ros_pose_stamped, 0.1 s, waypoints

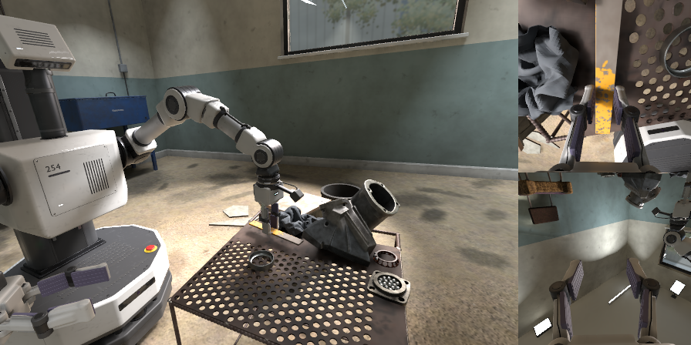R 627 -273 578, 74 67 0, -67 74 0, 58. L 687 175 444, 0 0 -100, -29 -96 0, 23. Camera 957 -412 814, -43 85 -30, 90 43 -6
right_pose: {position: {x: 0.6274, y: -0.2733, z: 0.5780}, orientation: {x: -0.253, y: 0.659, z: 0.253, w: 0.661}}
right_gripper: {position: 0.0578}
left_pose: {position: {x: 0.6874, y: 0.1753, z: 0.4440}, orientation: {x: 0.989, y: -0.148, z: -0.001, w: 0.002}}
left_gripper: {position: 0.0233}

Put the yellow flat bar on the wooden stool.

right_pose: {position: {x: 0.6267, y: -0.2734, z: 0.5780}, orientation: {x: -0.253, y: 0.659, z: 0.253, w: 0.661}}
left_pose: {position: {x: 0.6715, y: 0.1948, z: 0.4946}, orientation: {x: 0.989, y: -0.147, z: 0.000, w: 0.003}}
left_gripper: {position: 0.0139}
